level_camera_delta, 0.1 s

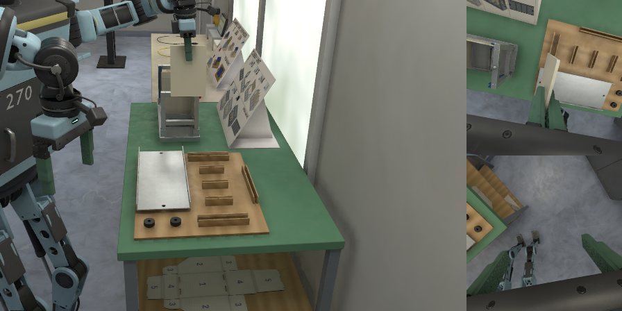R -279 445 781, 0 100 0, -31 0 -95, 110. L -118 414 1498, 9 100 1, 15 0 -99, 2. Base. Camera 772, 2 45 89, 100 -5 0

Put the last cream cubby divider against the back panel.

R500500500500500500500 L480486546500500500498 B500500500
